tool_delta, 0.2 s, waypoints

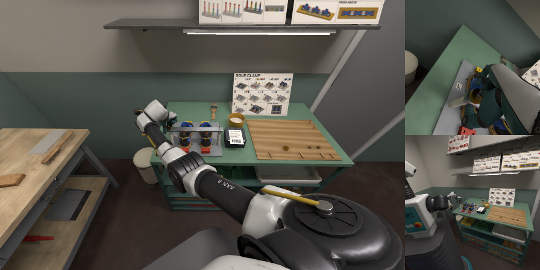R -192 559 612, 0 100 1, 10 -1 99, 27, tips 16 18 107, 16 76 107, 7 44 75, -10 40 66, -21 39 60. Base. Head -30 45. Camera 710, 0 71 71, 100 0 0

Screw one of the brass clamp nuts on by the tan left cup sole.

R496500500499500467499t500500500i500500500m500500500r500501500l500500500 B500500500 E501500
